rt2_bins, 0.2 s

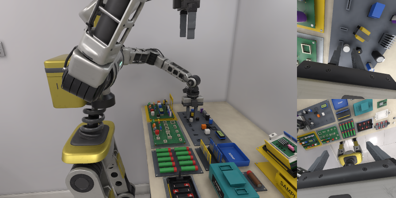R 339 -37 497, 0 0 -100, 0 -100 0, 110. L 460 301 32, 0 -1 -100, 100 5 0, 30. Base. Camera 197 -693 523, 2 94 -35, 100 -3 -3

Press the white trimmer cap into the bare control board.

0 128 128 128 128 128 128 0 128 128 123 128 128 128 185 128 128 128
